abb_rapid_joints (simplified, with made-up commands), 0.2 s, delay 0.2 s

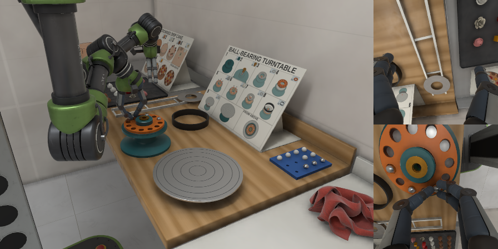R joints -57 -10 126 -36 -96 -126, 312 19 104, 0 0 -100, -99 13 0, 4, tips 0 -12 145, 12 10 146, -12 8 146. L joints 0 10 109 -36 -98 -126, 533 281 131, 0 -1 -100, 42 91 -1, 126, tips 0 86 139, 12 -85 140, -12 -85 140. Torso joints 662. Base. Camera -58 -837 522, 51 73 -45, 82 -57 0
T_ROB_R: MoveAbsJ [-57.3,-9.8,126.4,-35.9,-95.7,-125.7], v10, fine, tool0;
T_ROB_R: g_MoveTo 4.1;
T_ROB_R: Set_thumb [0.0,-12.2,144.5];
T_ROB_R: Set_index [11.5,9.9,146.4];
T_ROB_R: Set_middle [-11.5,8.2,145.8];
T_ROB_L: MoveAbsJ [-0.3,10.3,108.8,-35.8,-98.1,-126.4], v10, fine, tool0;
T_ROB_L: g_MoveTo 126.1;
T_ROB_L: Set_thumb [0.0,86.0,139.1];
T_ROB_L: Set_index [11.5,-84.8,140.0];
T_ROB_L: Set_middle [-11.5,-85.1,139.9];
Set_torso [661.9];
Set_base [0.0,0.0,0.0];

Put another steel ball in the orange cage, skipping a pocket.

T_ROB_R: MoveAbsJ [-57.3,-9.8,126.5,-35.9,-95.7,-125.7], v10, fine, tool0;
T_ROB_R: g_MoveTo 4.3;
T_ROB_R: Set_thumb [0.0,-13.3,144.6];
T_ROB_R: Set_index [11.5,10.4,146.4];
T_ROB_R: Set_middle [-11.5,8.7,145.8];
T_ROB_L: Set_thumb [0.0,86.3,139.0];
T_ROB_L: Set_index [11.5,-85.4,140.1];
T_ROB_L: Set_middle [-11.5,-84.8,140.6];
Set_base [0.1,0.0,0.0];
